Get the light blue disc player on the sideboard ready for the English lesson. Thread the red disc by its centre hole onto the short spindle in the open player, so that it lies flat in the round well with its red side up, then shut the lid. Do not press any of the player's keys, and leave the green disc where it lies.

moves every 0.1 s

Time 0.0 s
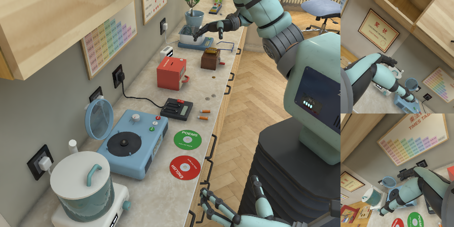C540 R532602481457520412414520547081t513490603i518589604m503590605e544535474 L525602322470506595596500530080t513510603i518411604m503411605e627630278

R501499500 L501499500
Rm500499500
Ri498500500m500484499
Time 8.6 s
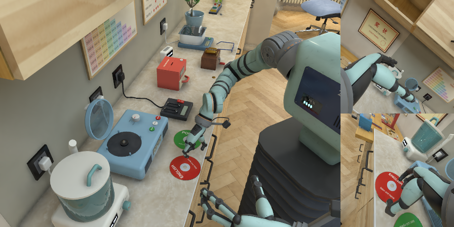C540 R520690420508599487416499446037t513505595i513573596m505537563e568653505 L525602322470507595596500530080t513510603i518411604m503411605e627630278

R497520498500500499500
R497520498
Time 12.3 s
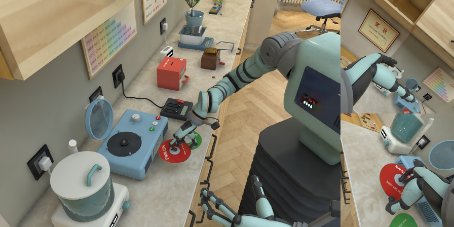C540 R508683421504599484402501478030t514510591i513569592m505538552e564660495 L525602322470506595595500530080t513510603i518411604m503411605e627630278

R458485508501512501500
R455487509500510500500
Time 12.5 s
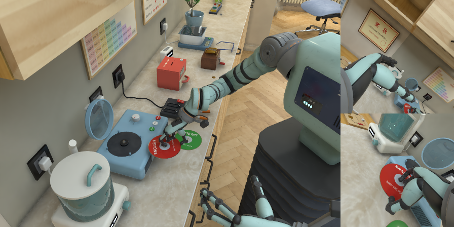C540 R498680422503599485401501488030t514510591i513569592m505538552e559659492 L525602322470506595595500530080t513510603i518411604m503411605e627630278

R454491509500507500500
R455494508500504501500
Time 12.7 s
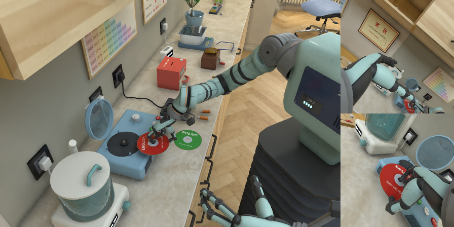C540 R487678424503599484400502493030t514510591i513569592m505538552e553658489 L525602322470507595595500530080t513510603i518411604m503411605e627630278

R457496508
R461499508
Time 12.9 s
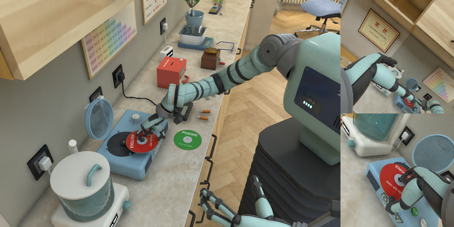C540 R477677426502599484400501495030t514510591i513569592m505538552e548655488 L525602322470507595595500530080t513510603i518411604m503411605e627630278

R468500507
R475501505
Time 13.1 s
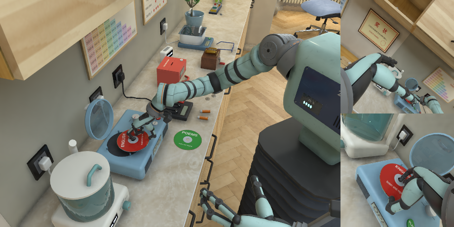C540 R470678427502599484400501495030t514510591i513569592m505538552e544653486 L524602322470507595595500530080t513510603i518411604m503411605e627630278

R483501504
R489501503
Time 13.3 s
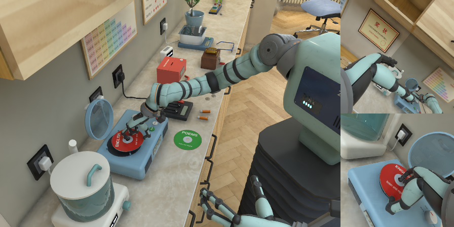C540 R465678428502599484400501495030t514510591i513569592m505538552e542652485 L524602322470507595595500530080t513510603i518411604m503411605e627630278

hold
hold
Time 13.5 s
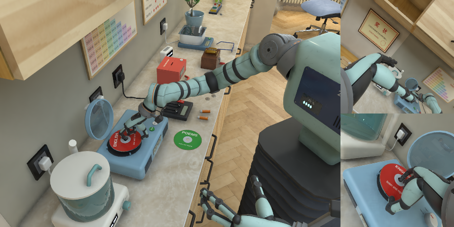C540 R464679428502599484400501494030t514510591i513569592m505538552e541652485 L525602322470507595595500530080t513510603i518411604m503411605e627630278

R501498500
hold
hold
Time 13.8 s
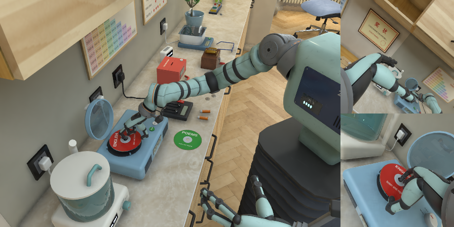C540 R464679428501599484400501495030t514510591i513569592m505538552e541652485 L525602322470507595596500530080t513510603i518411604m503411605e627630278

hold
R498501502500501501500
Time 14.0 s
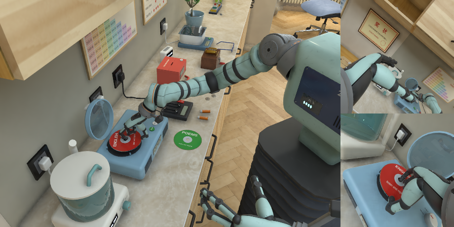C540 R464679428501599484400500495030t514510591i513569592m505538552e541652485 L525602322470507595596500530080t513510603i518411604m503411605e627630278

R495504503
R497505502
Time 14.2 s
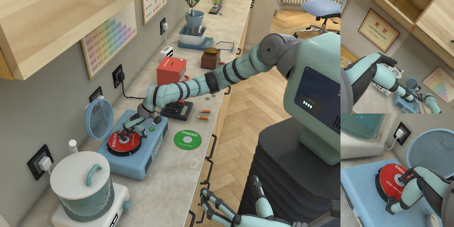C540 R462680429501599484400500495030t514510591i513569592m505538552e541652484 L525602322470507595596500530080t513510603i518411604m503411605e627630278

R500504501t500504499i500494499
R501502501t500501500i500498500
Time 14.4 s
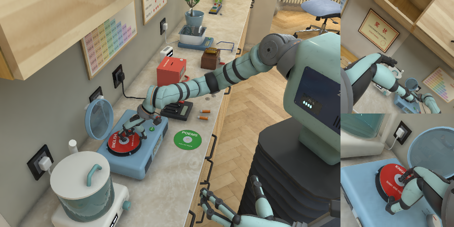C540 R462681429501599484400500495030t514510592i513569592m505538552e542652484 L525602322470507595596500530080t513510603i518411604m503411605e627630278

Rt500499500i500500501
R502498500i500502502
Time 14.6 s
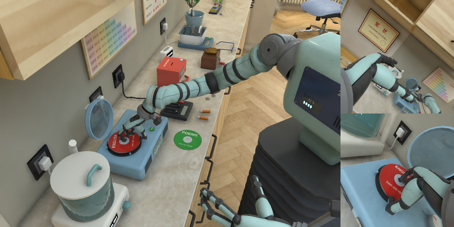C540 R462681429500599484400500495031t513510592i513569592m505538552e542652484 L525602322470507595596500530080t513510603i518411604m503411605e627630278

R502497500i500501500
R502496500t500499500i500501501
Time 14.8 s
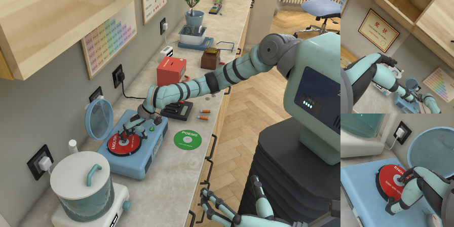C540 R463681429500599484400500495032t513510592i513570593m505538552e542652484 L525602322470507595596500530080t513510603i518411604m503411605e627630278

R503495500t500496503i500504505m500500502
R504488500501500502500t499494505m500499505
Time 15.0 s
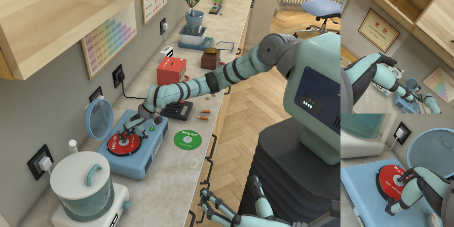C540 R463680429500599485400499495035t513507593i512573596m505538554e542652485 L525602322470507595596500530080t513510603i518411604m503411605e627630278

R505480499502500505500t499496503i500502501m500498506
R506476496503501509500t499494506i500506505m500499506
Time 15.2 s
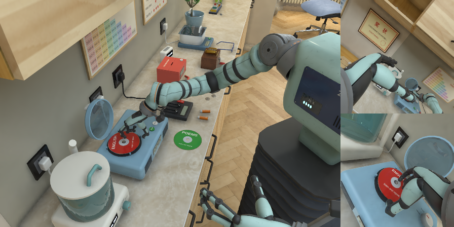C540 R464676429497599486400496495038t513504595i513574597m505537557e542652485 L524602322470507595596500530080t513510603i518411604m503411605e627630278

R508476493505501514500t500492509i500511508m500500505
R508477491506501516500t501488507i501511506
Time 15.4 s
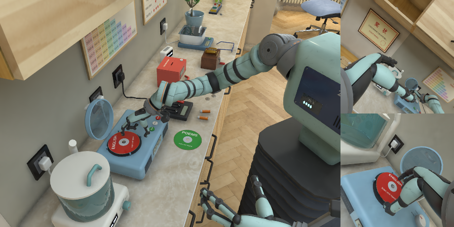C540 R465670427483598491402483496050t513498603i512584604m505536561e543653485 L525602322470507595596500530080t513510603i518411604m503411605e627630278

R508477492506501516500t502490503i501505502
R507481493505501513500t500494500i500504499
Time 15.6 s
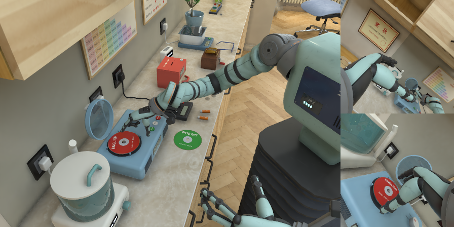C540 R466665425472596495404472496058t514491604i513587605m505536562e544654485 L525602322470506595596500530080t513510603i518411604m503411605e627630278

R506486495504501510500
R503491498
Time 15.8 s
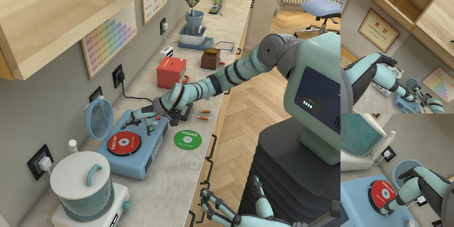C540 R467663424466594498406466496060t513490603i513588604m505536562e544655484 L525602322470506595596500530080t513510603i518411604m503411605e627630278

hold
hold
hold
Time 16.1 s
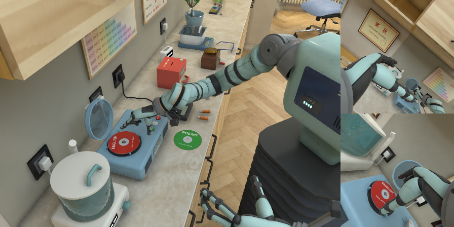C540 R467662424466594498406466496060t513490603i513588604m505536562e544655484 L525602322470506595596500530080t513510603i518411604m503411605e627630278

hold
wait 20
Ri501501500m500500503
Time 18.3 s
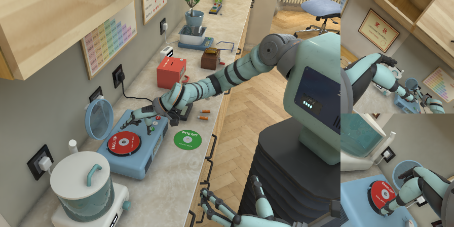C540 R467662424466594498406466496060t513490603i513588604m505536562e544655484 L525602322470506595596500530080t513510603i518411604m503411605e627630278

Ri502501500m499501515
Ri504501500m498516533
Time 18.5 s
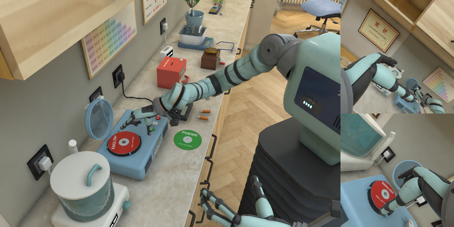C540 R467662424466594498406466496060t513490603i514589604m505536572e544655484 L525602322470506595596500530080t513510603i518411604m503411605e627630278

Ri504501500m498544538
Rm499546527
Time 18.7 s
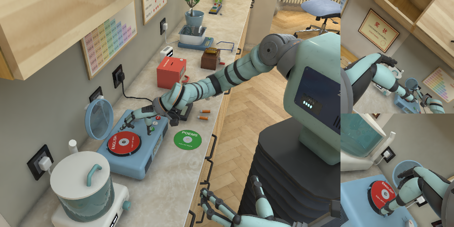C540 R467662424466594498406466496073t513490603i517589604m503563602e544655484 L525602322470506595596500530080t513510603i518411604m503411605e627630278

Rm500536509
Rm501518500
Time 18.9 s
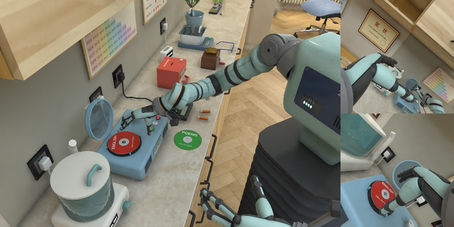C540 R467662424466594498406466496081t513490603i517589604m503585606e544655484 L525602322470506595596500530080t513510603i518411604m503411605e627630278

Rm500508499
R501498500500500501500t500505501i500498500m500499499
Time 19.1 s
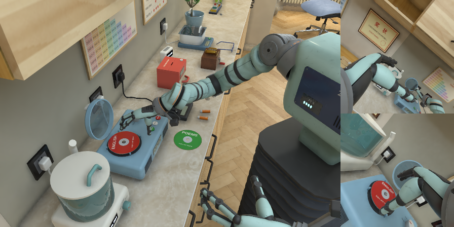C540 R467662424466594498406466496081t513490603i517589604m503589605e544655484 L525602322470506595596500530080t513510603i518411604m503411605e627630278

R495491503500501502500t500507501i500495501m500495500
R488483506500502504500i500494501m500495500
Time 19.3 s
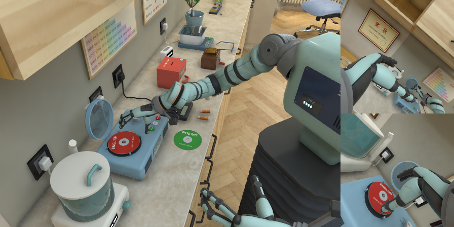C540 R465660425464593499407464497077t513495604i517585605m503585605e544654484 L525602322470506595596500530080t513510603i518411604m503411605e627630278

R481474510500504506500t500504501m500499500
R474466513500505508500t500512501i500491501m500496500e484486499
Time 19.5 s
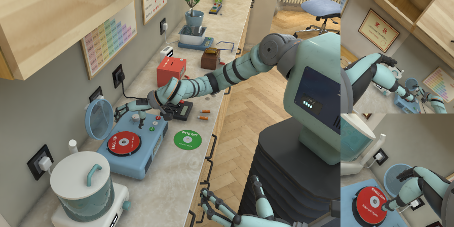C540 R460654427459591500409459500073t513497605i517582605m503584605e541653483 L525602322470506595595500530080t513510603i518411604m503411605e627630278

R471462514500505509500t500501500i500499500m500499500e482482500
R469462515500505510500t500507501i500496501m500497501e482482498
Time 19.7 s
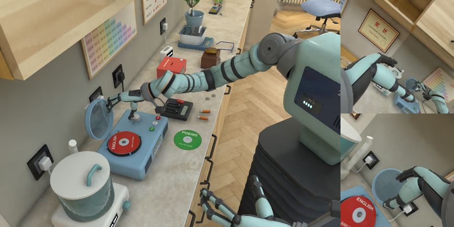C540 R452645431453588502412453503067t513502605i517580606m504583605e537649483 L525602322470507595595500530080t513510603i518411604m503411605e627630278

R464471516500504508500t500494499i500503499m500499500e483482498
R459484517500503506500e483481498
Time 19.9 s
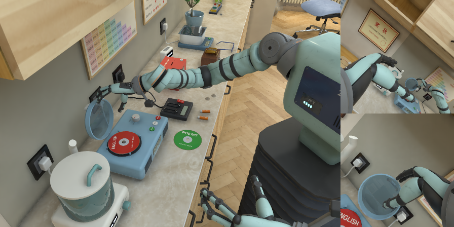C540 R443640434449586503414449506067t513501605i517580606m504581606e533645483 L525602322470506595595500530080t513510603i518411604m503411605e627630278

R462498515
R470510512
